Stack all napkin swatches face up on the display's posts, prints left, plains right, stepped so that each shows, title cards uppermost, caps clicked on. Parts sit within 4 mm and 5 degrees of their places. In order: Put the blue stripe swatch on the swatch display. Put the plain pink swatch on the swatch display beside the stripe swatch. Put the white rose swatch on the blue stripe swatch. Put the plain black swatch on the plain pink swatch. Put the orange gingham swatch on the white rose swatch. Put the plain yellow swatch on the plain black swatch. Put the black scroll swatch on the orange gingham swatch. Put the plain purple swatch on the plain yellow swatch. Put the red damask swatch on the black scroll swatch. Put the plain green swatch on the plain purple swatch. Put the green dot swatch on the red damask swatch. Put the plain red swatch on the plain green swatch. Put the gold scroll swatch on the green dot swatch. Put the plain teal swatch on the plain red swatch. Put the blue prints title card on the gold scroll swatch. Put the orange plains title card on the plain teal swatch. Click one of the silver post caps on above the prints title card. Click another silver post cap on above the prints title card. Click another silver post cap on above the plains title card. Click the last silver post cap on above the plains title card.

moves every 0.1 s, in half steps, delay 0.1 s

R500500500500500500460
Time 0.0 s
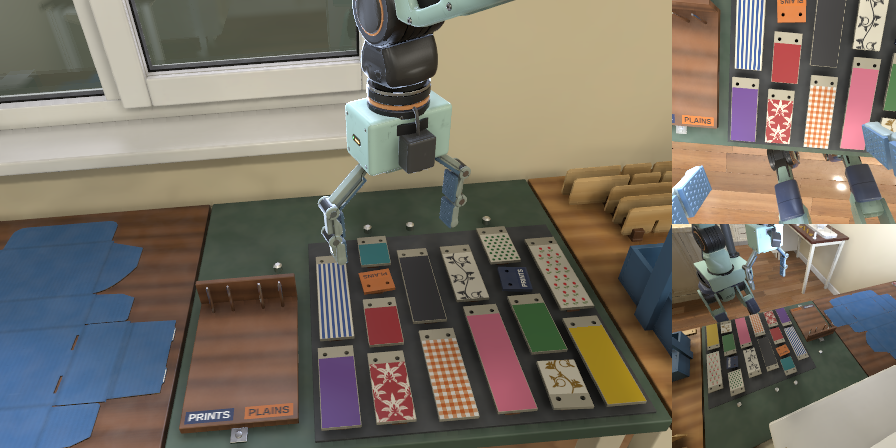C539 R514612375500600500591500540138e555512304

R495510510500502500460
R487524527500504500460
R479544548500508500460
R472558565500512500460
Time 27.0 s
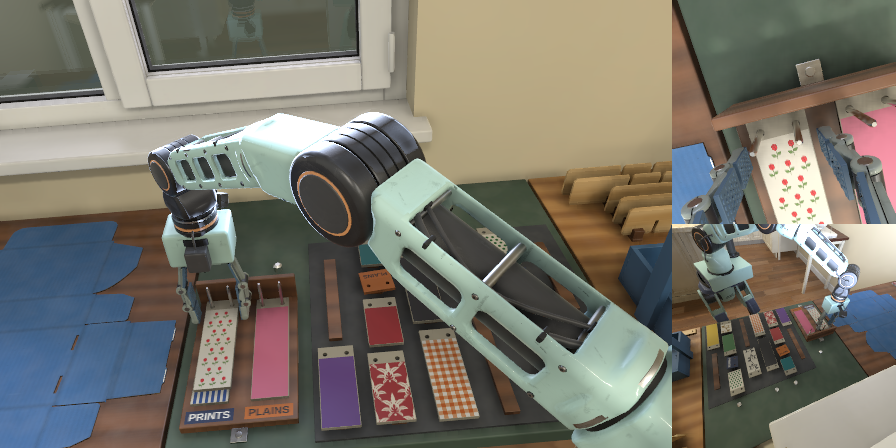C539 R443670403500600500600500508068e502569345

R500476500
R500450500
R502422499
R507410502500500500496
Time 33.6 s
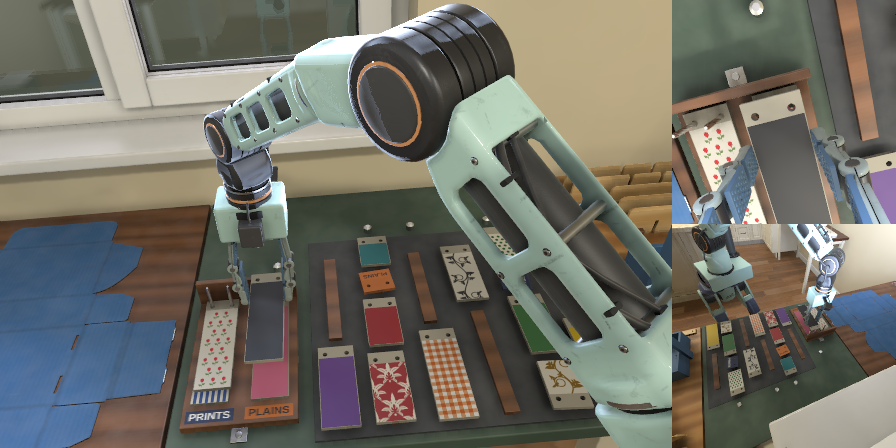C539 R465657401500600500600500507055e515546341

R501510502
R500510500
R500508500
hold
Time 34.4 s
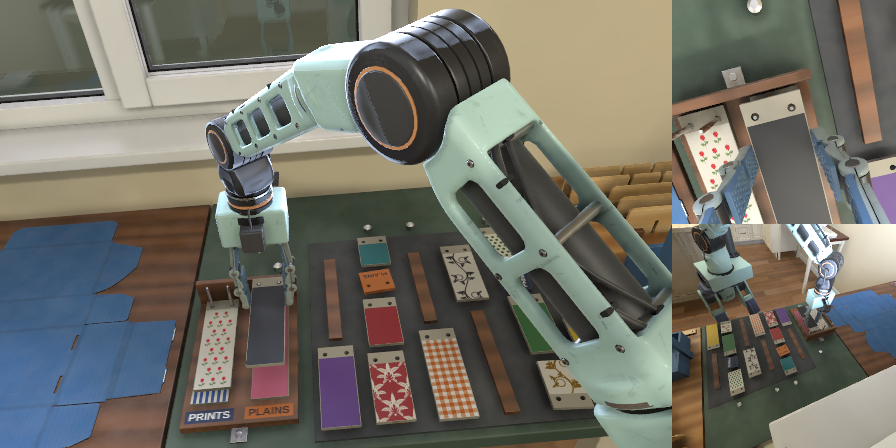C539 R465659401500600500600500507055e515547341

R500544500
R500544500
R501534502
R498520501500500500513
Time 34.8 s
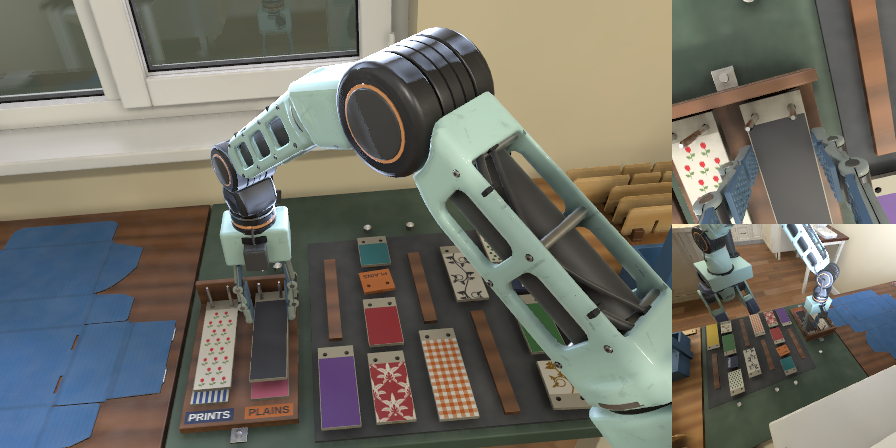C539 R465669401500600500600500507055e513551343

hold
hold
R502500499
R502496499
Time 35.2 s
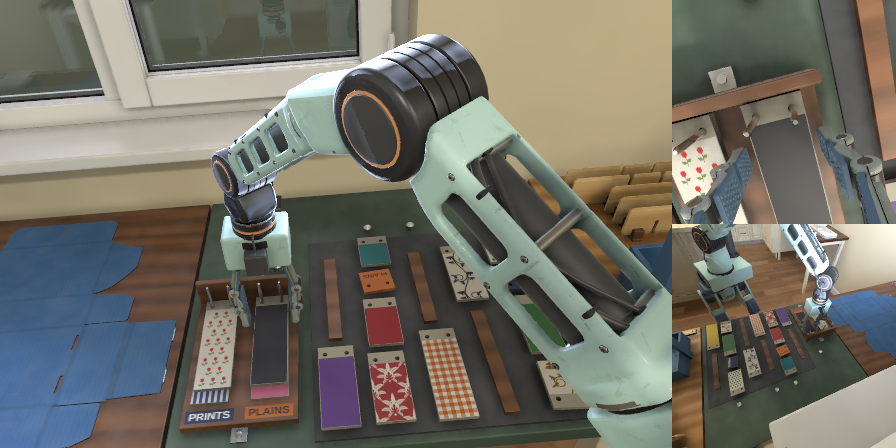C539 R465670401500600500600500507068e512552344

R504478499
R511456496
R539446490
R569448485
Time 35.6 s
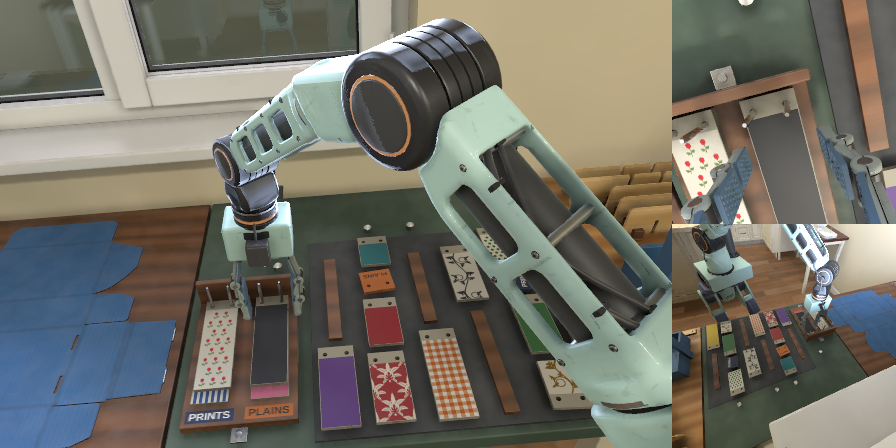C539 R467664400500600500600500507068e514549342

R588470479
R597494476499500498500
R601510475
R602512477
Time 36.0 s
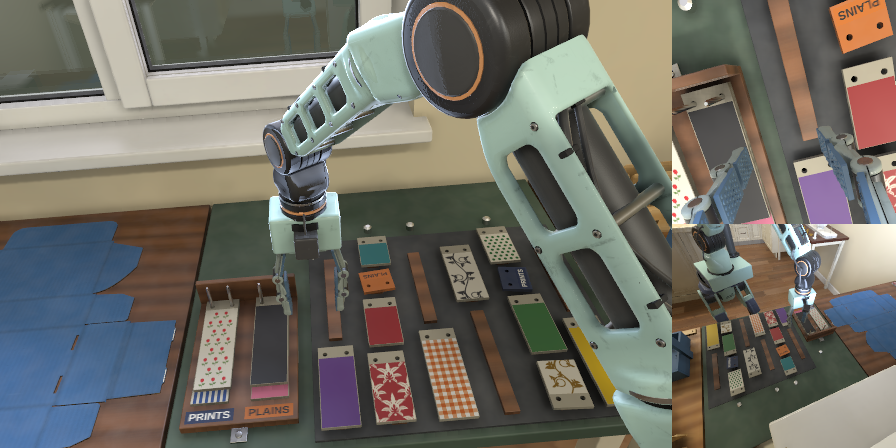C539 R487659396500600500600500507068e525536338

R602512477
R600514477
R599514475
R597512476499502498500
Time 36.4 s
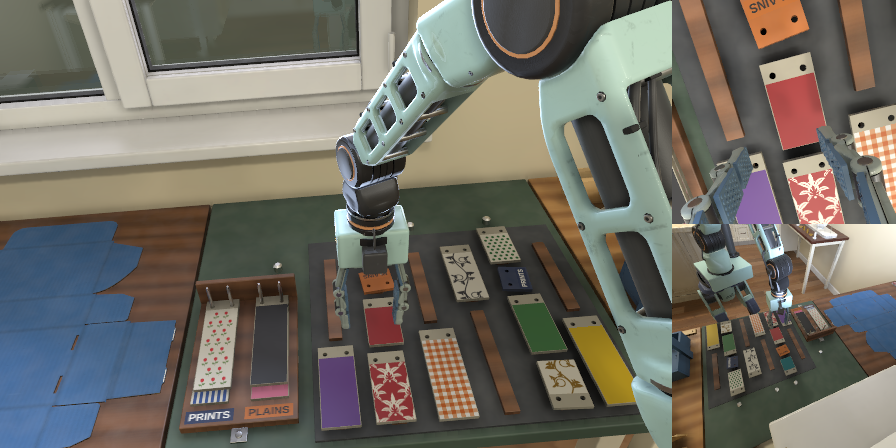C539 R509662390500600500600500507068e535529335

R596514478
R588516481
R569516485
R541516489
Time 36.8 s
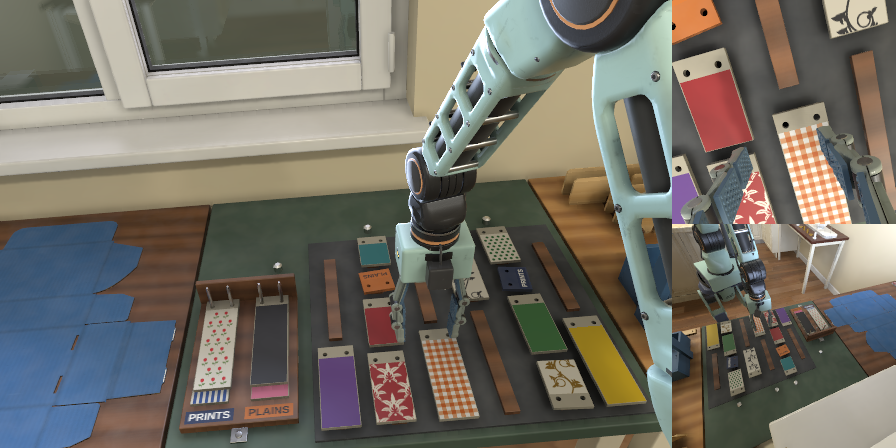C539 R529665385500600500600500506068e544525334

R519510494
R506504498
hold
hold
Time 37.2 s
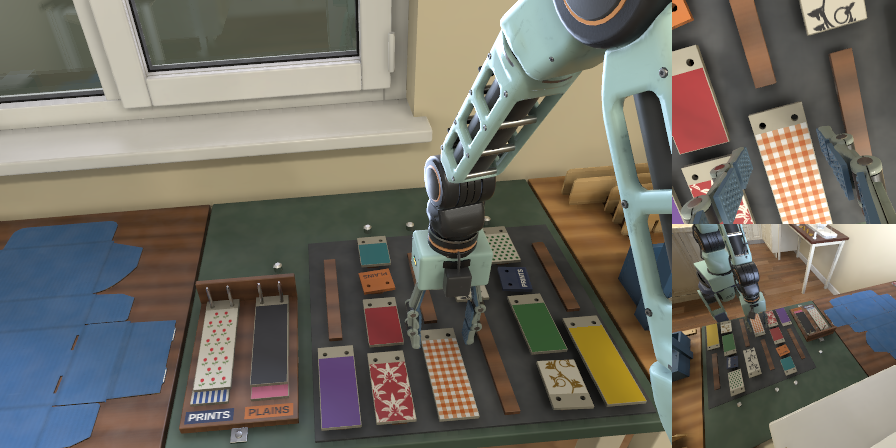C539 R533667384500600500600500507068e546525334

R501516502
R501530502
R501526502
R500514500
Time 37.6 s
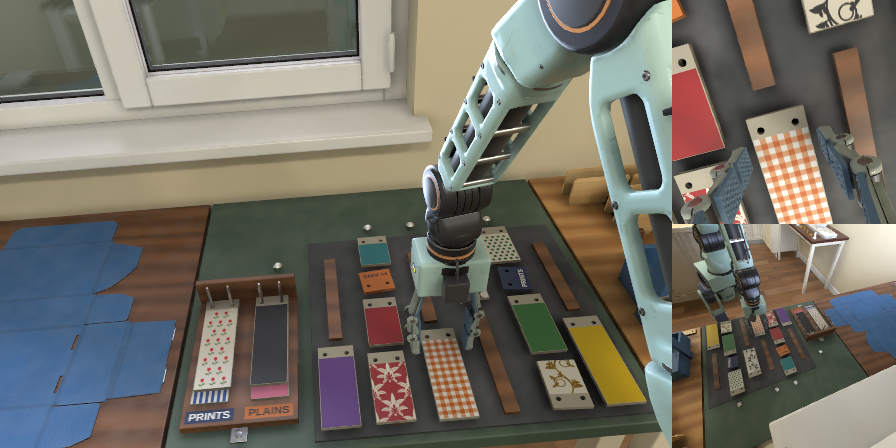C539 R533671384501600500600499507068e545527337

hold
hold
hold
R500500500500500500478
hold
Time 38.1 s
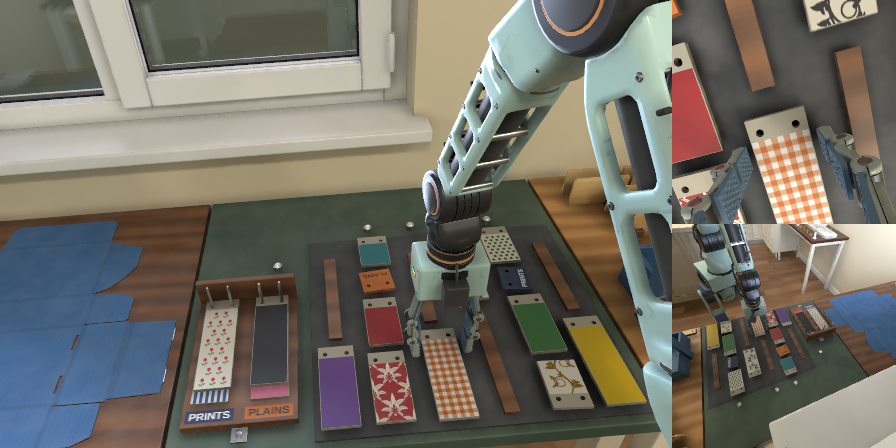C539 R533672384501600500600499507068e545528338

hold
hold
hold
hold
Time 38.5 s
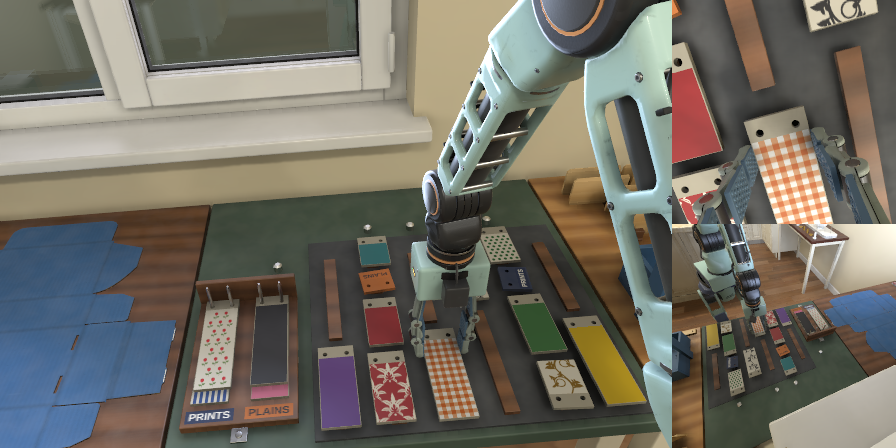C539 R533672384501600500600499507055e545528338

R498486501
R496464501
R480442504
R457430509
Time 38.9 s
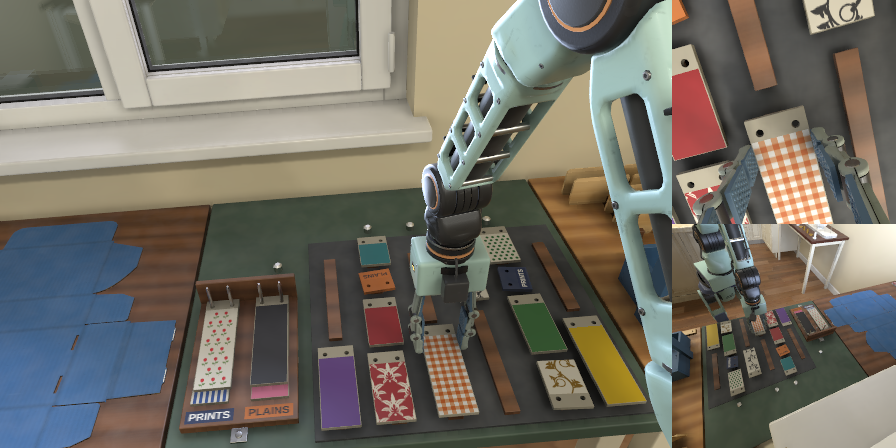C539 R533668384500600500600500506055e546526336

R431438513
R411462517
R399482519
R397494519
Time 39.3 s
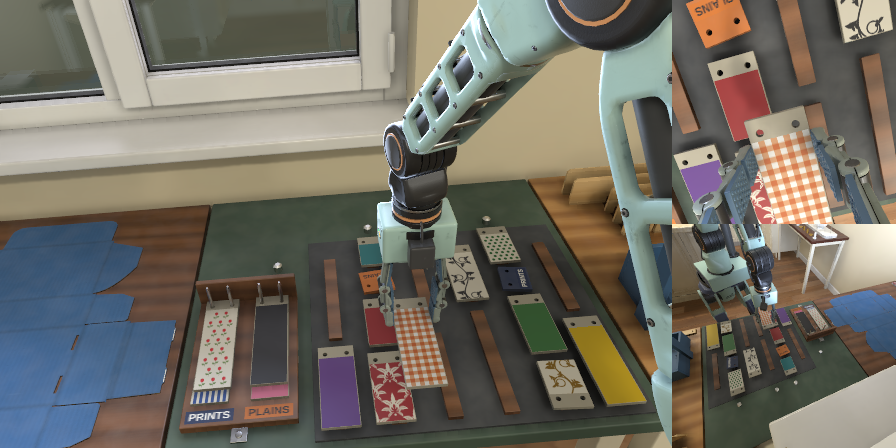C539 R519656388501600500600499506055e542524330

R395496520
R396496522
R398496521
R398496521501498502500
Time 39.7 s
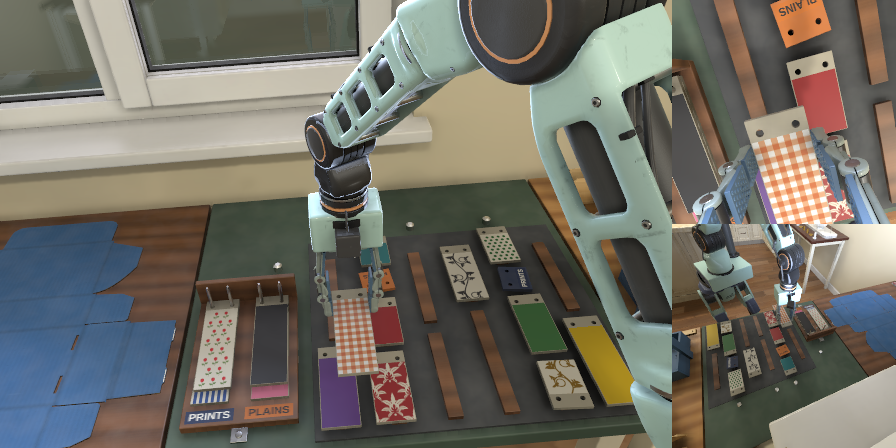C539 R496654392501600500600499506055e531530333

R400496521
R397496519
R398496521
R398496521
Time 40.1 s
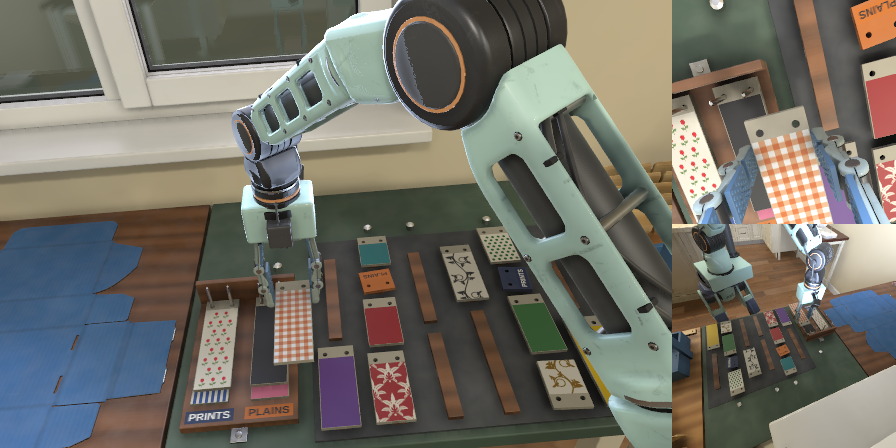C539 R473654397501600499600499507055e520539338

R400498521
R402502520
R419510517
R447520512
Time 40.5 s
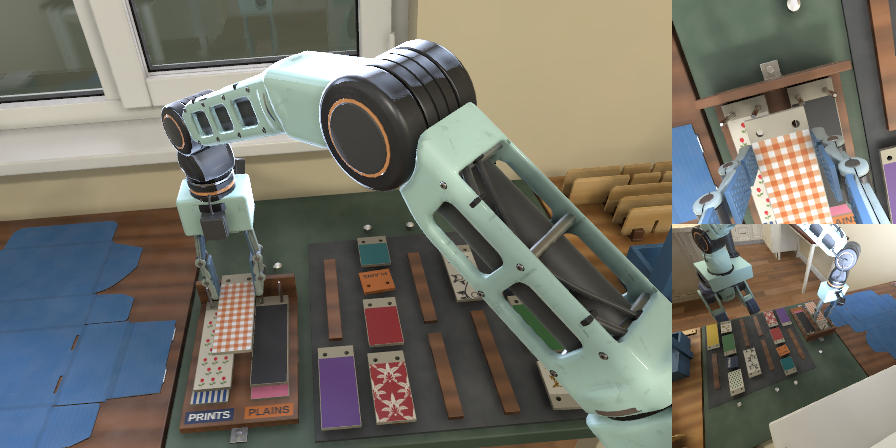C539 R451653402501600500600499508055e508555342

R473518508
R489508504
hold
hold
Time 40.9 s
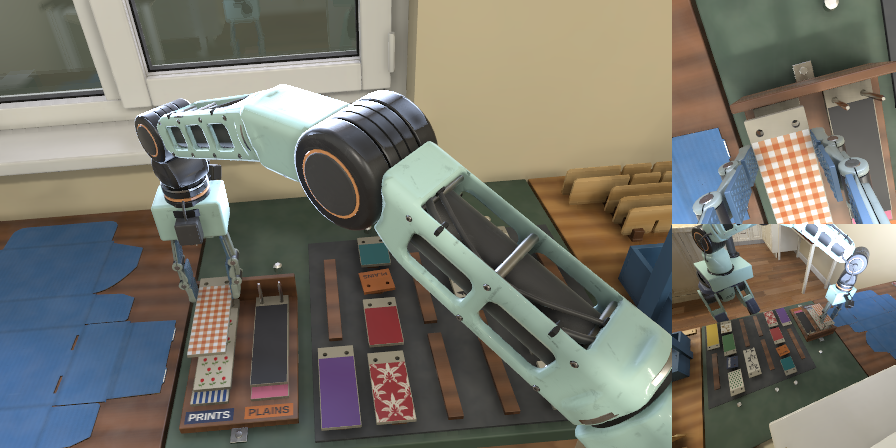C539 R443657403501600500600499508055e504563344

hold
R503502501
hold
R502506499
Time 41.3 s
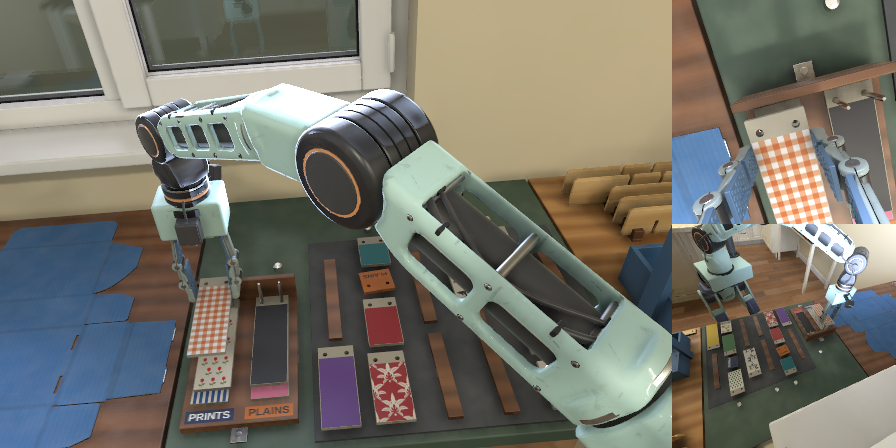C539 R444657403501600500600499508055e504563344

R500510500
R500512500
R500508500
hold
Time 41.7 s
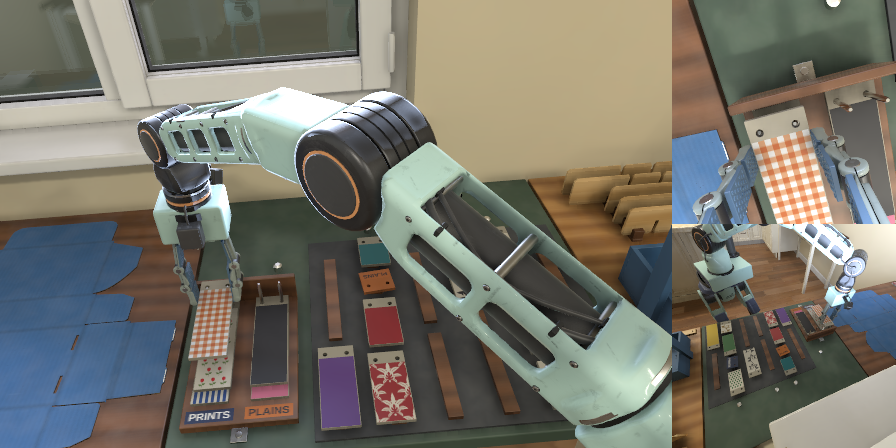C539 R444659403501600500600499508055e504564344

R500500500
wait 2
R500514500
R500528500
R500538500
